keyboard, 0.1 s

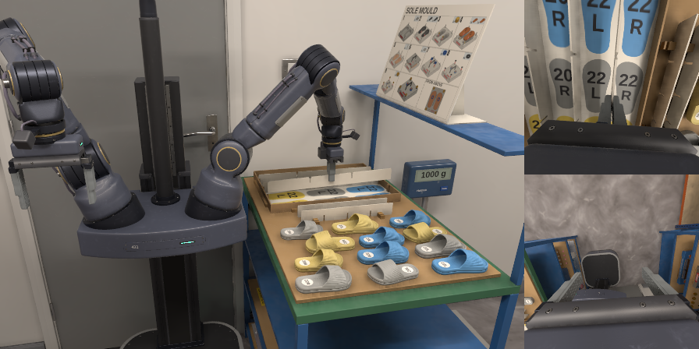R -389 336 736, 0 100 0, -98 0 -18, 110. L 241 552 1389, 3 100 1, 19 0 -98, 2. Base. Camera 642, 0 36 93, 100 0 0

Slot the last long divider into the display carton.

L> f3
